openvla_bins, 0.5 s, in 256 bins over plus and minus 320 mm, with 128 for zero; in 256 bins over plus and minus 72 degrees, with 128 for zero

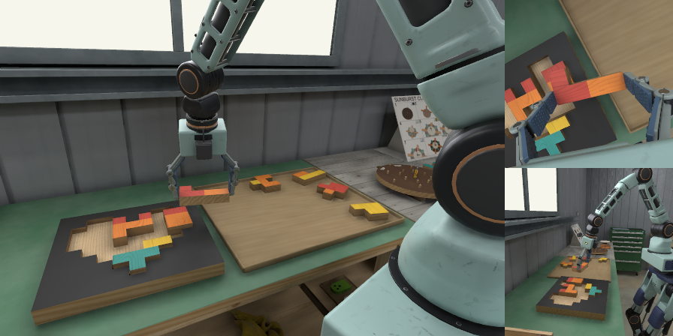R -116 57 704, -7 81 58, 98 -6 20, 118. Camera 438, 3 -93 -37

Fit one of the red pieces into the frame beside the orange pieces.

103 127 128 126 194 155 200
